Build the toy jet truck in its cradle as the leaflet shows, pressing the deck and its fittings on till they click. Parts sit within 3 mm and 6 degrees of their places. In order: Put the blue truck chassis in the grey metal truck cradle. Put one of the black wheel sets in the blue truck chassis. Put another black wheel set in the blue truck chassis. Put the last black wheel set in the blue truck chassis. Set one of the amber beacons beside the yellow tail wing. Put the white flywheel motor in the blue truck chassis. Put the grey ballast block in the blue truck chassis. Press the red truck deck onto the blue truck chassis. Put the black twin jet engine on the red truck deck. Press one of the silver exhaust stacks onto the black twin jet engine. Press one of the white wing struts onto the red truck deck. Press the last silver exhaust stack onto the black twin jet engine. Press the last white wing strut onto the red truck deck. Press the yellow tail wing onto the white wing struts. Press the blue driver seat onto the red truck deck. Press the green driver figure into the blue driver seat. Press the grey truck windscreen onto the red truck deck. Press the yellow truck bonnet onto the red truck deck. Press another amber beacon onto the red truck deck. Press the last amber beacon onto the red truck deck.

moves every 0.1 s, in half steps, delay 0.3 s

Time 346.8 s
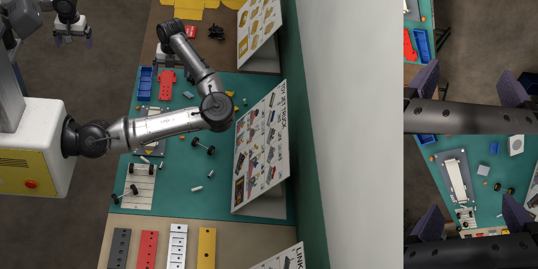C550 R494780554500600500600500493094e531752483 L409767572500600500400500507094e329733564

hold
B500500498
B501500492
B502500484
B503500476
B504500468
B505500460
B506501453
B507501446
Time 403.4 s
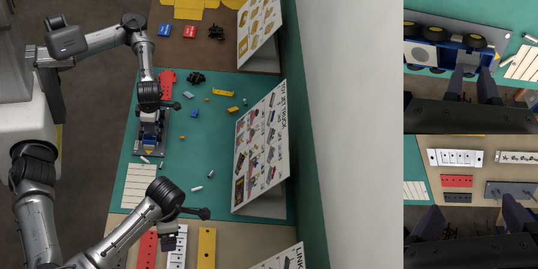C550 R495780399500600500515500401094e434752348 L476824528500600501493501400025e458776607

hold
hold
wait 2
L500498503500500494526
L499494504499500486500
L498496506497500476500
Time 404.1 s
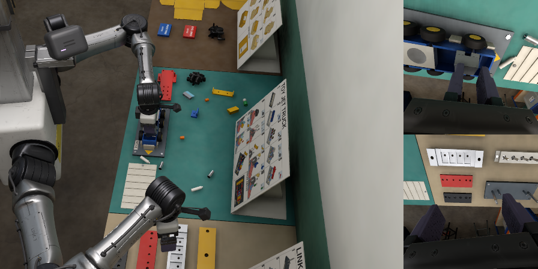C550 R495780399500600500515500401094e434752348 L476826528500600500494500400024e458777607

L496500504497500468500
L495504506496500462500
L496506507496500462500
L496508507497500465500
L498508506497500470500
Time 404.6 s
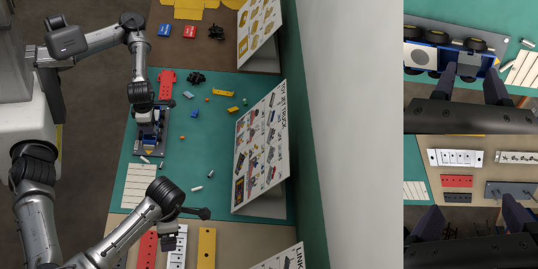C550 R495780399500600500515500401094e434752348 L475825529515599499494500400046e456776610

L499504501498500482500
hold
hold
hold
L504510501499500499500
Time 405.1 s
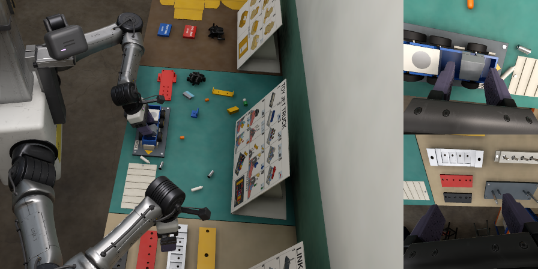C550 R495780399500600500515500401094e434752348 L474827530542591496494499400050e452780613

L508520500
L508522500
L507516498
hold
hold
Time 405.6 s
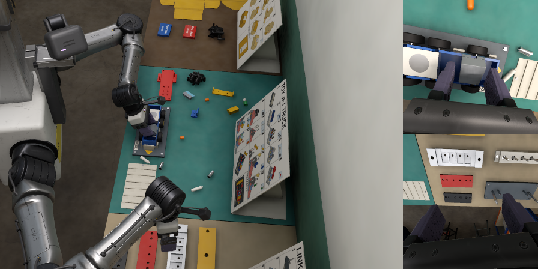C550 R495780399500600500515500401094e434752348 L475829530542590496494498400050e452781613

hold
L500500500499500501474
hold
L500500500500500500500
hold
hold
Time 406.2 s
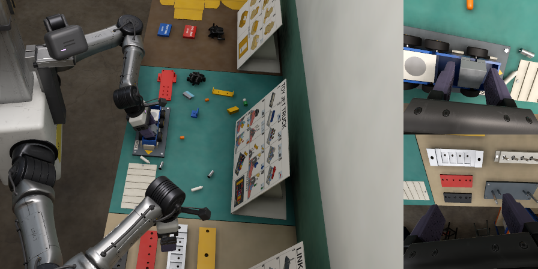C550 R495780399500600500515500401094e434752348 L476831530542591495494498400050e452782613

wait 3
L500496500
L500492500500500503500
L500488500502500513500
L501488499503500524500
L500488494502500534500
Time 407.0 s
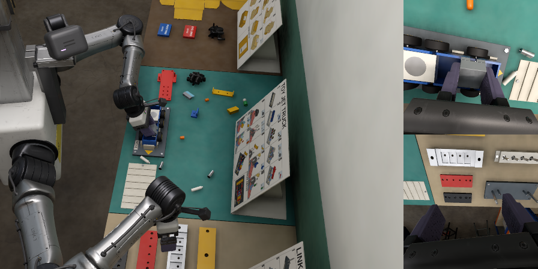C550 R495780399500600500515500401094e434752348 L476831530542591496494498400035e452782613

L500488492504500538500
L498492493505502539500
L498494493505502539500
L500498494504500538500
L501498496503500535500
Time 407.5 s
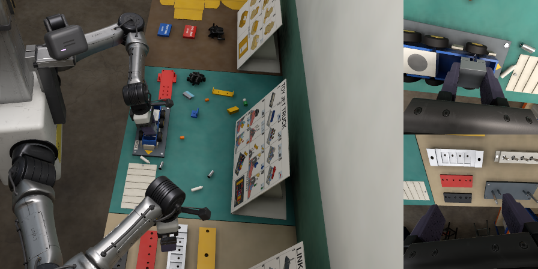C550 R495780399500600500515500401094e434752348 L476828529521598497494499400035e455778611

L500500497503500524500
hold
hold
L499500501
hold
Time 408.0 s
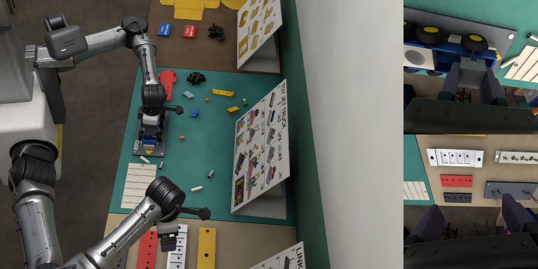C550 R495780399500600500515500401094e434752348 L476827528491600501494500400035e459777606

hold
L500500500499500501500
L499502501500502506500
L499506501500502506500
L500508500
L500510500
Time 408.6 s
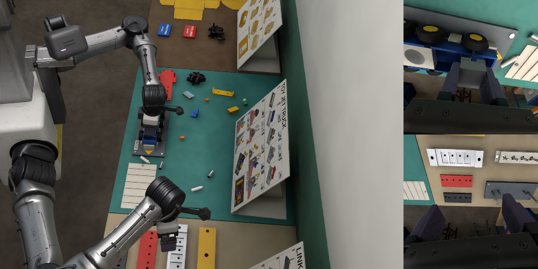C550 R495780399500600500515500401094e434752348 L476827528490599501494500400035e458778606

L500510500
L500510500
L500510500
L500512500
L500512500
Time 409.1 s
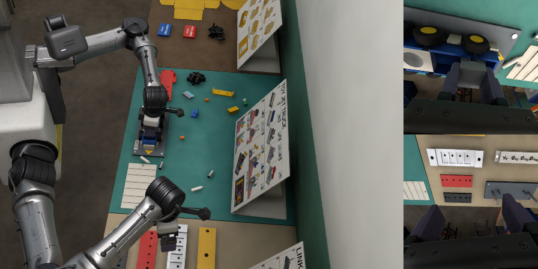C550 R495780399500600500515500401094e434752348 L475830528487599501493500400035e459779606

L500510500
L500510500
L500510500
L500510500
L500510500
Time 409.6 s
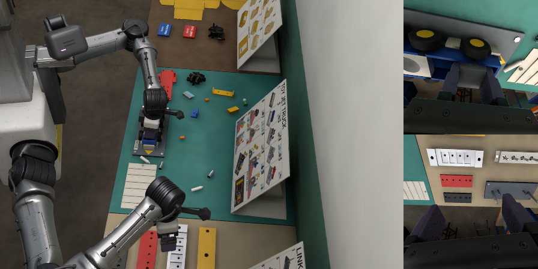C550 R495780399500600500515500401094e434752348 L475832528487599501493500400035e458781606

L500512500
L500510500
hold
hold
L499504501501500501510
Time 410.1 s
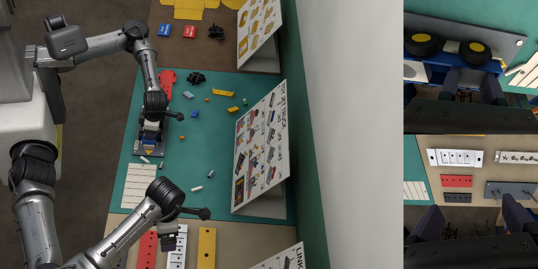C550 R495780399500600500515500401094e434752348 L475835528487599501493500400035e458782606

L499502501501500501506
hold
L499496499
L499474499e504478498
L502452504500496500500
L507446525499478499500
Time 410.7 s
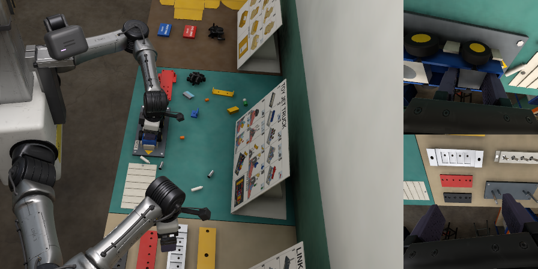C550 R495780399500600500515500401094e434752348 L475835528487599501493500400041e458782606

L510456549500458497527
L511470574501442496500
L514484590502434494500
L518494600502432494500
L519500605501436496500
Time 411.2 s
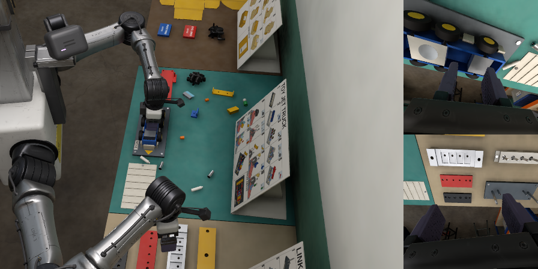C550 R495780399500600500515500401094e434752348 L476825532488599499508500400041e455776610

L519504608503438497500e425494557
L520506609504440496500e429490549
L520510609504440496500
L519512608505442497500
L517512601504442498500
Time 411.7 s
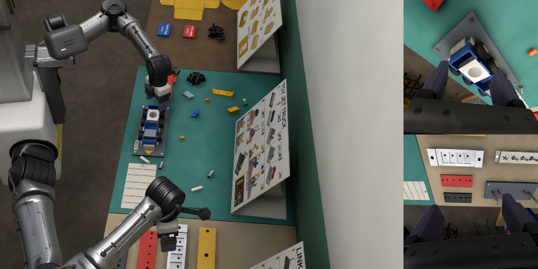C550 R495780399500600500515500401094e434752348 L481824560495600495565500424068e437774627

L517516593504444498500
L515518580504448498500
L511518569504452498500
L509520556504460498500e479496508
L508520548504468498500
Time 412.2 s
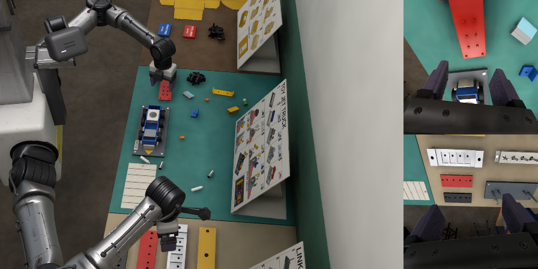C550 R495780399500600500515500401094e434753348 L486827586499600497594500466068e422774636

L506522535503478500500
L504526525501488501500
L502516513
hold
L500500500
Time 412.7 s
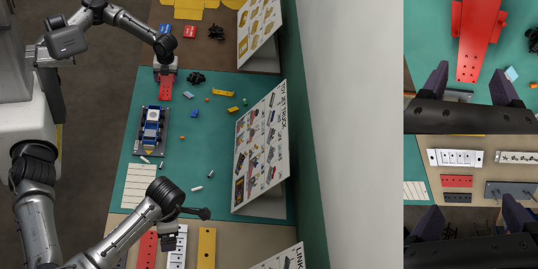C550 R495780399500600500515500401094e434752348 L488833599500600500600500495068e417775638

hold
L499504499
L500518497
L501532499
L501540499
L500540500
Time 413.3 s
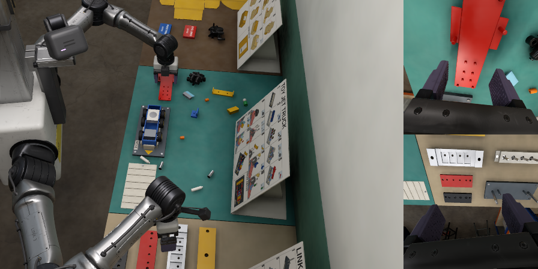C550 R495780399500600500515500401094e434752348 L488835600500600500600500496068e416776638

L500532500
L500524500
L500512500
hold
hold
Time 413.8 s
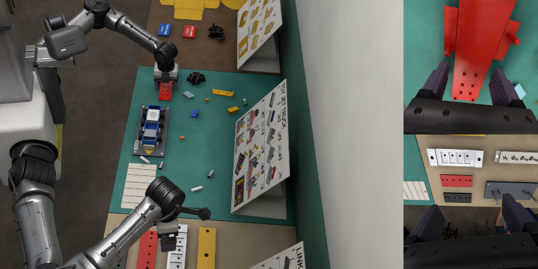C550 R495780399500600500515500401094e434752348 L488844600500600500600500495068e418779637

L500500500500500500472
hold
L500500500
hold
hold
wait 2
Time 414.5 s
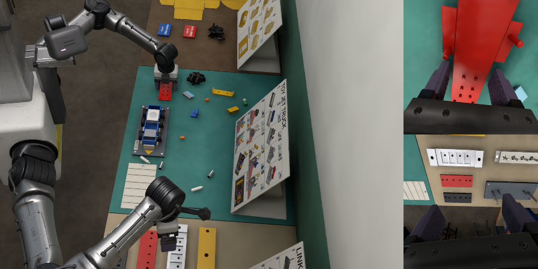C550 R495780399500600500515500401094e434752348 L488845600500600500600500495060e418779637

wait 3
L498476493
L496454483
L492440455
L487440427
L481446398500502500500e536482487
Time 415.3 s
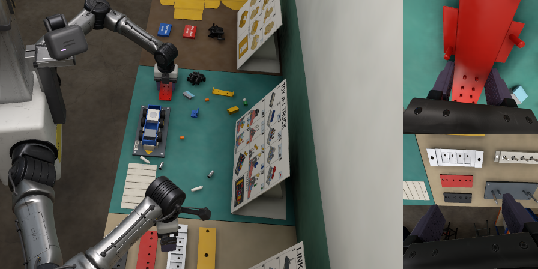C550 R495780399500600500515500401094e434752348 L488843599500600500600500495051e418779637

L479452382
L476460374500502500500
L476468374
L477476378
L479484385
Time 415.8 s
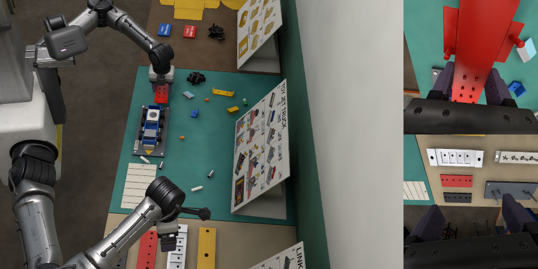C550 R495780399500600500515500401094e434752348 L484829580500600500600500495051e424775634

L480492396e569498449
L482498409500502500500e562498451
L486508426
L490518443
L492528466
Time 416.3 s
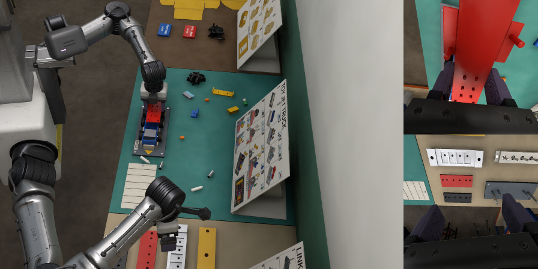C550 R495780399500600500515500401094e434752348 L478823550500600500600500494051e442775623

L496532486
L499522499
hold
L501500501
hold
